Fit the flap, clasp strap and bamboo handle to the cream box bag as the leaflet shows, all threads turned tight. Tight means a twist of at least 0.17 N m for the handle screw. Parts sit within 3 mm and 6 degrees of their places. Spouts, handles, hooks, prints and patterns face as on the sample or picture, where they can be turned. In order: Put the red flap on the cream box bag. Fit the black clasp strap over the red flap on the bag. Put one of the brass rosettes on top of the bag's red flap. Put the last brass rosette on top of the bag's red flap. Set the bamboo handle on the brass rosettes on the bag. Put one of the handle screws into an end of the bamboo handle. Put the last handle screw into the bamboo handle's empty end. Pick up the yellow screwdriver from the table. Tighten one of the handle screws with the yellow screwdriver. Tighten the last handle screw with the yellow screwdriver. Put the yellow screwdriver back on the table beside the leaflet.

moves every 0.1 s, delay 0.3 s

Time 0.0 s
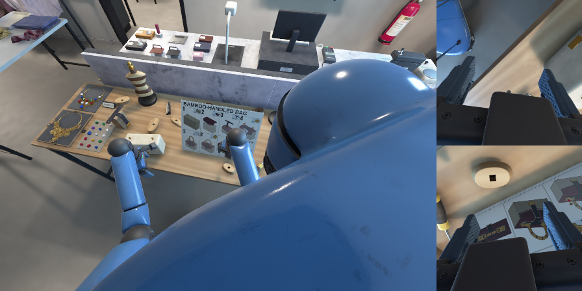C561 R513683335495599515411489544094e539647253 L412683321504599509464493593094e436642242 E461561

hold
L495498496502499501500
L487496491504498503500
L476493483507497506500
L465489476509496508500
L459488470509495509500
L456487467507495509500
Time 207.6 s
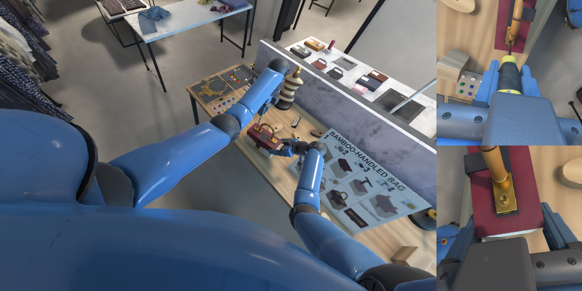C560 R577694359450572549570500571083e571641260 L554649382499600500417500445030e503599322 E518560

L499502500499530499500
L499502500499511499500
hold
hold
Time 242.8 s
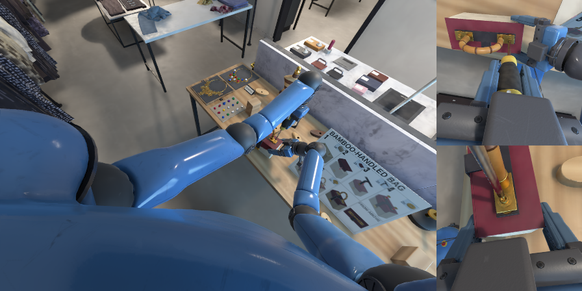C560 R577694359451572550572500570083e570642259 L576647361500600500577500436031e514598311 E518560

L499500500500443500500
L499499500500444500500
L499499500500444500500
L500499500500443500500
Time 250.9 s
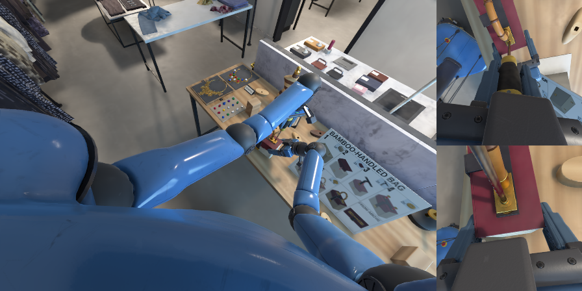C560 R577694359451572550572500570083e570642259 L576649361500600500600500501031e514599311 E518560

L501502500500553501500
L500502500500553500500
L500502500500552500500
L500502500500552500500
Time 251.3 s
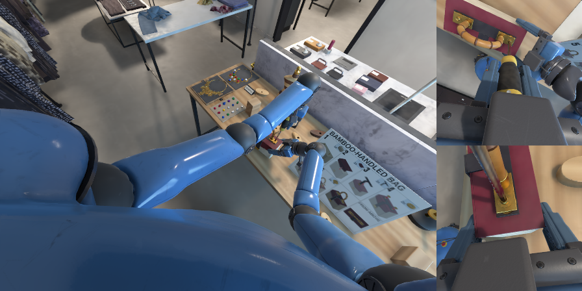C560 R577694359451572550572500570083e570642259 L576649361500600500572500430031e515598311 E518560

L500502500500553500500
L500502500500553500500
L500502500500552500500
L498502500500552499500
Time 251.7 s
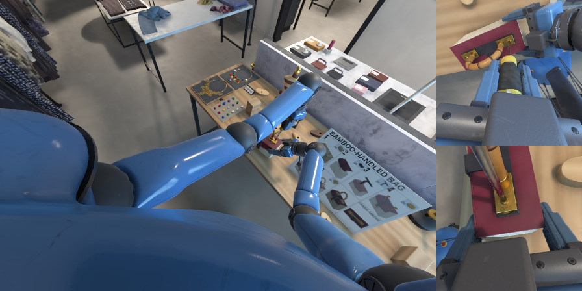C560 R577694359451572550572500570083e570642259 L576649361500600500501500400031e515598311 E518560

L498502500500553499500
L500502500500553500500
L499502499501552500500
L499502499501552500500
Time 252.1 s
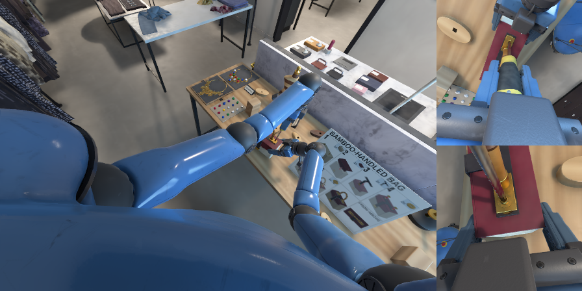C560 R577694359451572550572500570083e570642259 L576649361500600499430500429031e514599311 E518560

L499502500500552500500
L499502500500549500500
L499502500500531500500
L499502500500511500500
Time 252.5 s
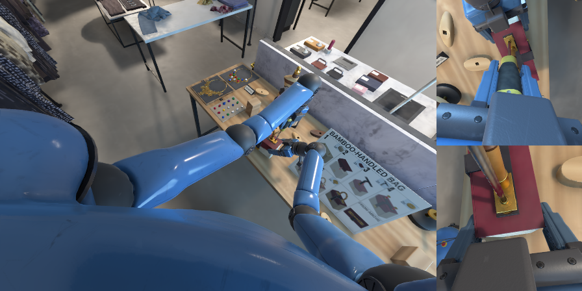C560 R577694359451572550572500570083e570642259 L576649360500600500400500499031e514599311 E518560

hold
hold
L500498500
L500495500500496500500
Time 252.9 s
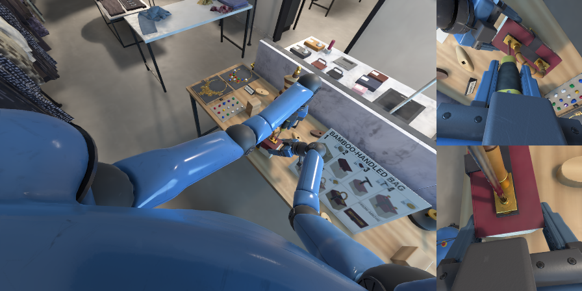C560 R577694359451572550572500570083e570642259 L576649360500600500406500535031e514600310 E518560

L500494500500476500500
L500497500500455500500
L500499501500446500500
L500500501500444500500
L500499501500443500500
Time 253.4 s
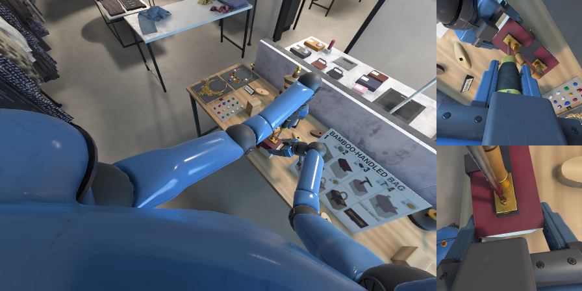C560 R577694359451572550572500570083e570642259 L576647360500600500400500500031e514599310 E518560

L500499501500444500500
L500499501500444500500
L500499501500443500500
L500499501500443500500
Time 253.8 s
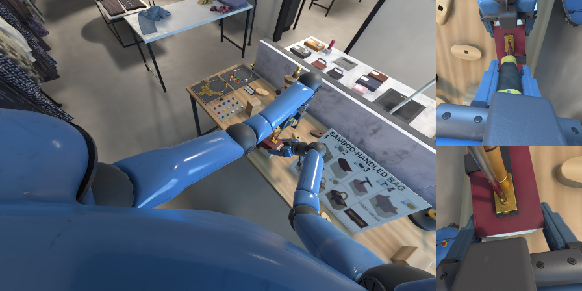C560 R577694359451572550572500570083e570642259 L576647361500600500434500425031e514599311 E518560

L500499500500444500500
L500499500500444500500
L499500500500443500500
L499500501500443500500
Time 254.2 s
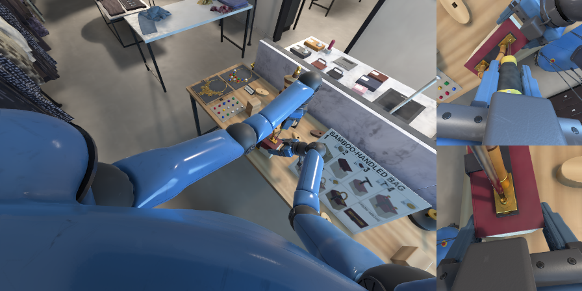C560 R577694359451572550572500570083e570642259 L576647361500600500513500401031e514598311 E518560

L499499501500444500500
L500499500500444500500
L500500500500443500500
L499500500500443500500
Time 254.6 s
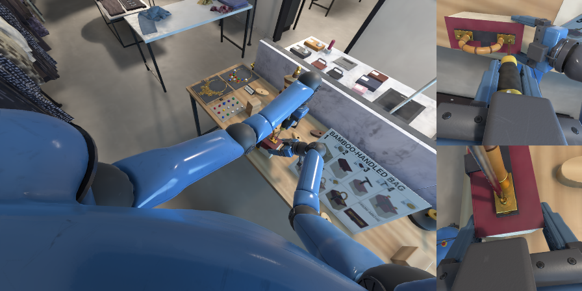C560 R577694359451572550572500570083e570642259 L576647361500600500578500437031e514598311 E518560

L499499500500444500500
L499499500500444500500
L499499500500443500500
L499500500500443500500
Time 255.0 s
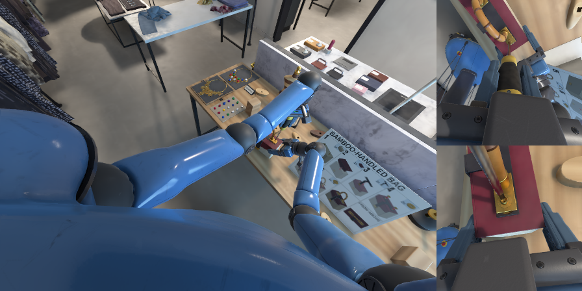C560 R577694359451572550572500570083e570642259 L576647361500600500599500517031e514599311 E518560

L500500499500448500500
L500504499500468500500
L500507500500488500500
L499505500
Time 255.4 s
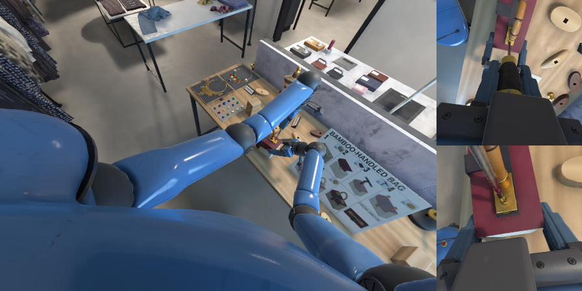C560 R577694359451572550572500570083e570642259 L575647361500600500552500585031e514599311 E518560

L499503500
hold
hold
L500503500500522501500
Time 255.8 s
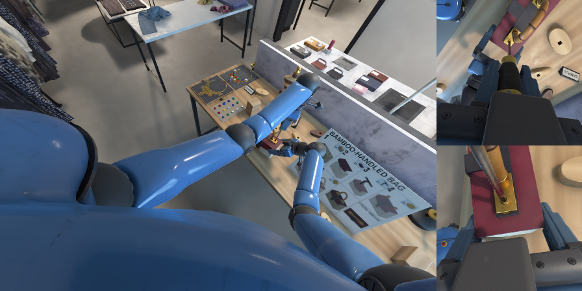C560 R577694359451572550572500570083e570642259 L576649361501600500534500594031e514600311 E518560

L501503500500544501500
L500503501500552500500
L500503500500553500500
L500503500500553500500
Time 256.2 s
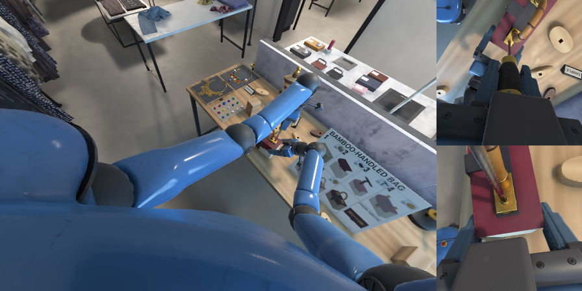C560 R577694359451572550572500570083e570642259 L576649361500600500554500584031e514598311 E518560

L500502500500553500500
L499502500500553500500
L499502500500553500500
L499503500500553500500
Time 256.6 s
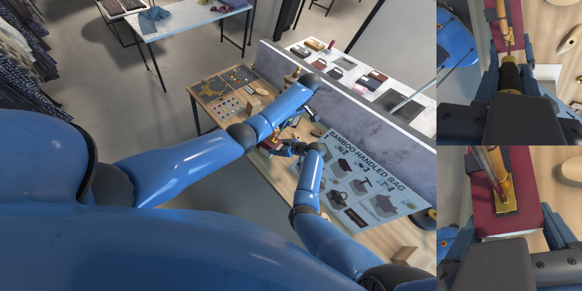C560 R577694359451572550572500570083e570642259 L576649361500600500598500522031e514599311 E518560

L500503501499553500500
L501502500500553501500
L500502500500553500500
L499502500500553500500
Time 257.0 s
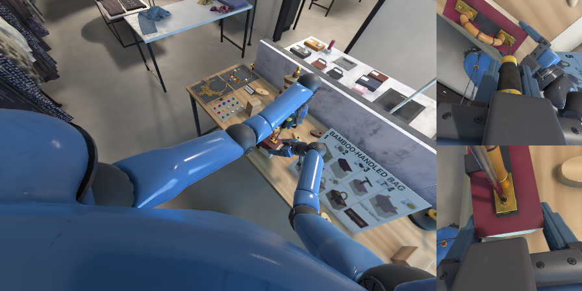C560 R577694359451572550572500570083e570642259 L576649361500600500584500446031e514598311 E518560

L499502500500553500500
L499502500500553500500
L499502500500553500500
L499502500500553500500
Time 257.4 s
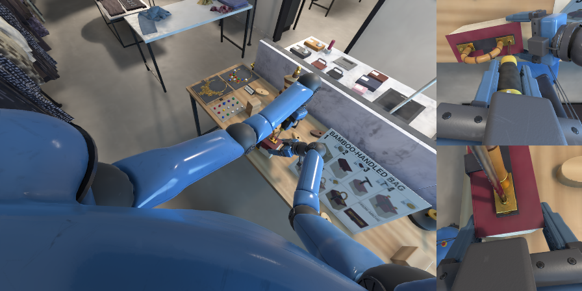C560 R577694359451572550572500570083e570642259 L576649361500600500521500402031e514599311 E518560

L499502500500553500500
L499502500500553500500
L499502500500553500500
L499502500500553500500
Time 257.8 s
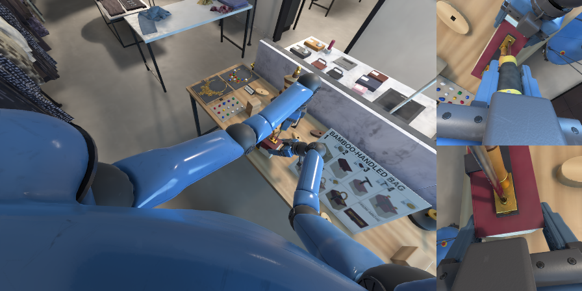C560 R577694359451572550572500570083e570642259 L576649361500600500446500416031e514599311 E518560

L499502500500553500500
L499502500500553500500
L499502500500550500500
L499502500500531500500
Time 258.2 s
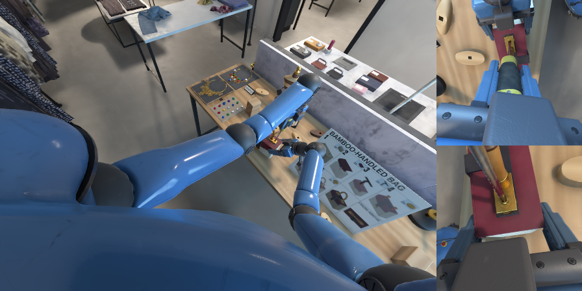C560 R577694359451572550572500570083e570642259 L576649361500600500401500489031e514599311 E518560

L499502500500512500500
hold
hold
L500498500
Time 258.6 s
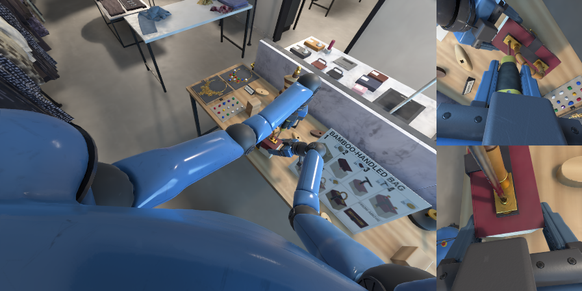C560 R577694359451572550572500570083e570642259 L576649361500600500406500534031e514599311 E518560

L500495500500496500500
L500494500500476500500
L500497500500456500500
L500499500500446500500
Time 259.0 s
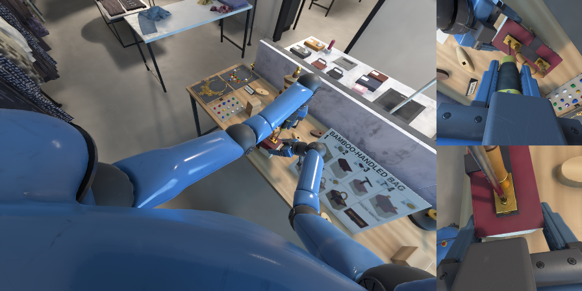C560 R577694359451572550572500570083e570642259 L576648360500600500406500533031e514599311 E518560

L500499500500444500500
L500499500500444500500
L501500501500443501500
L501500501500443501500
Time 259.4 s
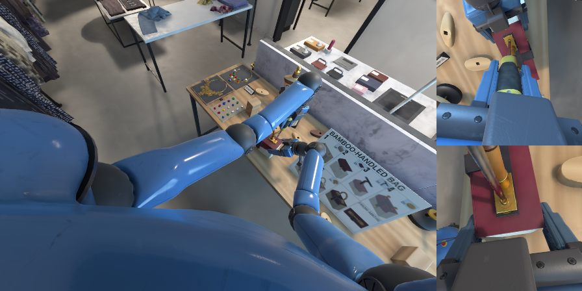C560 R577694359451572550572500570083e570642259 L576647360500600500413500451031e514599311 E518560

L500499501500444500500
L500499501500444500500
L499499500500443500500
L500499499501443500500
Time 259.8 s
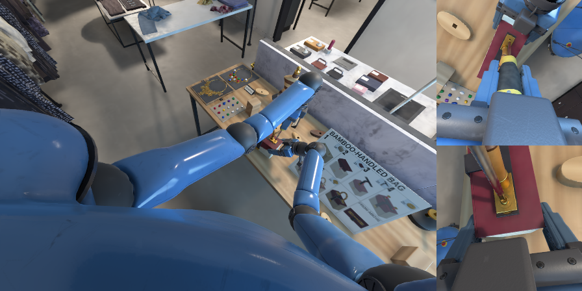C560 R577694359451572550572500570083e570642259 L576648361500600500480500402031e515598311 E518560

L499500500500444500500
L500499501500444500500
L499499501500443500500
L499499501500443500500
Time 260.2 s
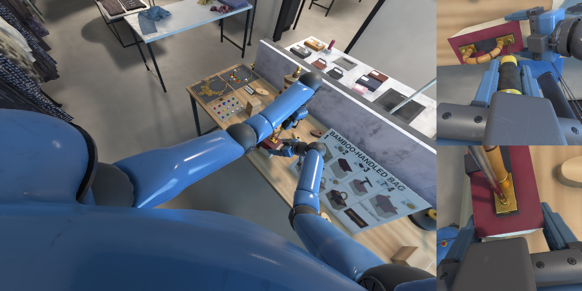C560 R577694359451572550572500570083e570642259 L576648361500600500553500415031e515598311 E518560

L499500500500444500500
L500499500500444500500
L499499500500443500500
L499499501500443500500
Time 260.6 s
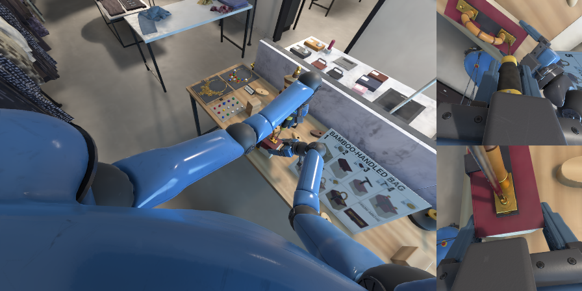C560 R577694359451572550572500570083e570642259 L576647361500600500599500484031e514598311 E518560

L499500500500444500500
L500499498501444500500
L500500498501447500500
L500504500500467500500
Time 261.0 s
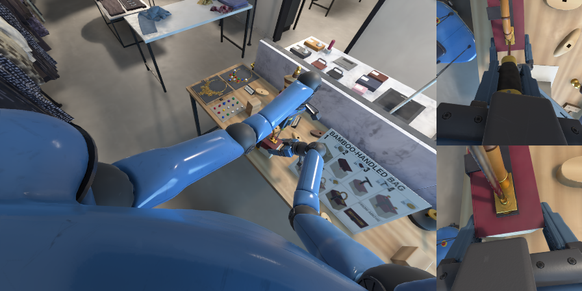C560 R577694359451572550572500570083e570642259 L576647361500600500577500564031e514599311 E518560

L499507501
L499505500500498500500
hold
hold
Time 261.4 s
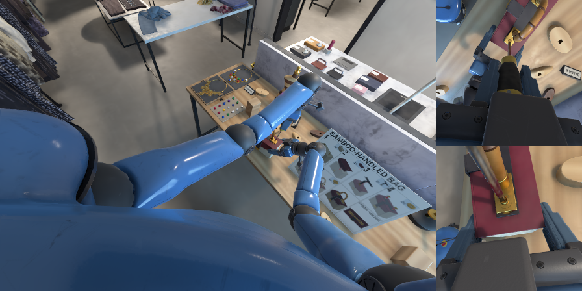C560 R577694359451572550572500570083e570642259 L576649361500600500536500593031e514599311 E518560

hold
L500502501499522500500
L500502501499544500500
L500502500500552500500
L500502500500553500500
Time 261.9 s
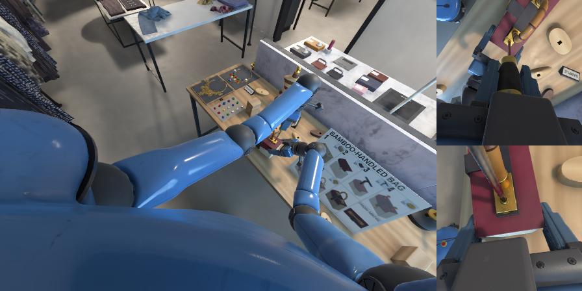C560 R577694359451572550572500570083e570642259 L576649361500600500539500592031e514599311 E518560

L500502500500553500500
L500502500500553500500
L500502500500553500500
L500502500500553500500
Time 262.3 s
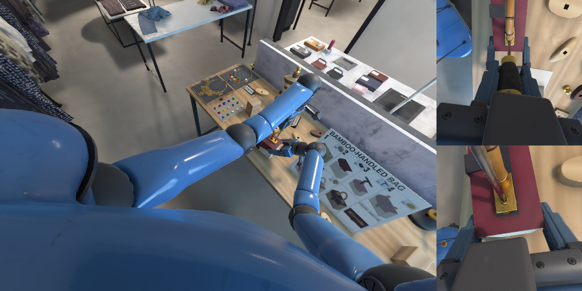C560 R577694359451572550572500570083e570642259 L576649361500600500595500530031e514599311 E518560

L500502500500553500500
L500502500500553500500
L500502500500553500500
L500502499500553500500
